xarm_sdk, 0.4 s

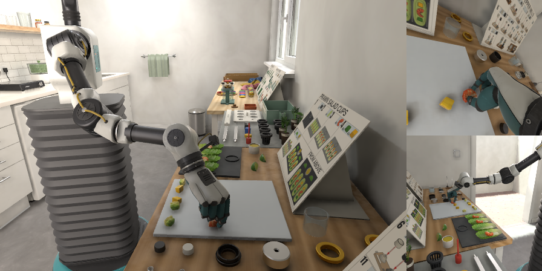R 456 -688 25, 0 0 -100, 56 -83 0, 6, tips 15 31 124, 16 61 125, 6 44 66, -10 41 58, -21 40 53. Base. Camera 353 -1228 434, 14 94 -32, 99 -15 -2
arm.set_servo_cartesian([456.1, -688.2, 24.8, 179.8, -0.2, 33.8])
arm.set_gripper_position(57)
arm.move_thumb(14.7, 31.1, 124.0)
arm.move_index(16.0, 61.2, 125.2)
arm.move_middle(6.4, 43.9, 66.1)
arm.move_ring(-9.5, 40.8, 58.0)
arm.move_little(-21.4, 40.5, 53.0)
base.move(0.0, 0.0, 0.0)

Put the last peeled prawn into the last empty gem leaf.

arm.set_servo_cartesian([457.1, -679.4, 47.4, 180.0, 0.0, 35.0])
arm.set_gripper_position(0)
arm.move_thumb(16.3, 41.2, 121.2)
arm.move_index(17.3, 51.1, 122.2)
arm.move_middle(6.4, 43.8, 63.6)
arm.move_ring(-10.5, 42.0, 56.6)
arm.move_little(-21.3, 41.2, 51.4)
base.move(0.0, -0.1, 0.0)
